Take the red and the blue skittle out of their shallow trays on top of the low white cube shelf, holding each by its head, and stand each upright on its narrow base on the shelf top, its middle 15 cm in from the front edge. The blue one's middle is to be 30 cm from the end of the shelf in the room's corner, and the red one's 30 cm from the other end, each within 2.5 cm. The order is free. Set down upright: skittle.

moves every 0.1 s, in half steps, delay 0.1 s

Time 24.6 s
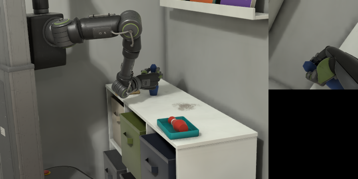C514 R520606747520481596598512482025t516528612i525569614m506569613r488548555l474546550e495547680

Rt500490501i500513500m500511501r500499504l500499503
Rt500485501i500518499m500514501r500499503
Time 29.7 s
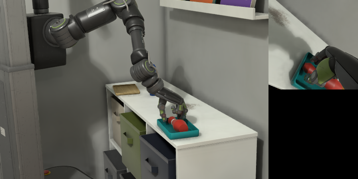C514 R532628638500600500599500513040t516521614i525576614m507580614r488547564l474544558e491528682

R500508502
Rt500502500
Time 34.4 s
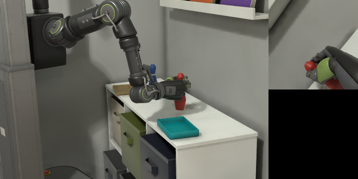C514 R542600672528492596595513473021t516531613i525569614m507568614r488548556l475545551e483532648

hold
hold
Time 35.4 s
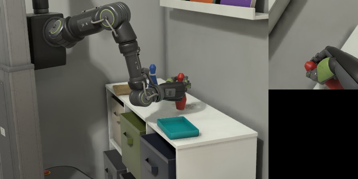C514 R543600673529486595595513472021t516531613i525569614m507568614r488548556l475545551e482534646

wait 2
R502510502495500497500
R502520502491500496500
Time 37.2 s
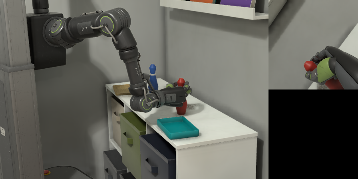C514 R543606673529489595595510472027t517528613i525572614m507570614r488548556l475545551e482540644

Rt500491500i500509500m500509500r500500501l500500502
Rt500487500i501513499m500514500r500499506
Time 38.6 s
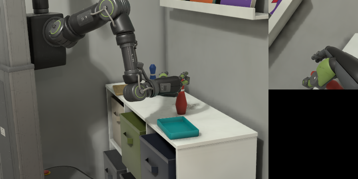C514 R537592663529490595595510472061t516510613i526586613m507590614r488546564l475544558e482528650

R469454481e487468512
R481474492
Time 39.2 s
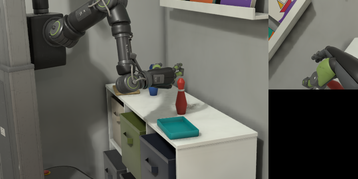C514 R532584659529489595595510472061t516510613i526586613m507590614r488546564l475544558e480521653

hold
hold
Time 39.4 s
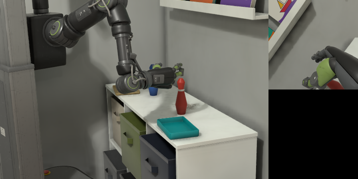C514 R532584659529489595595510472061t516510613i526586613m507590614r488546564l475544558e480521653

hold
hold
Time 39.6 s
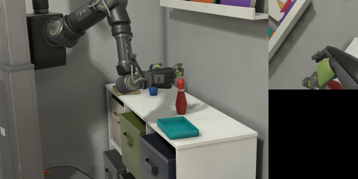C514 R532584659529489595595510472061t516510613i526586613m507590614r488546564l475544558e480521653

hold
hold
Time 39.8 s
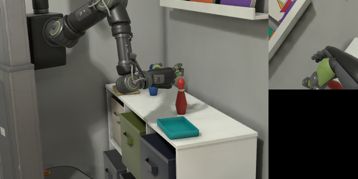C514 R532584659529489595595510472061t516510613i526586613m507590614r488546564l475544558e480521653

done
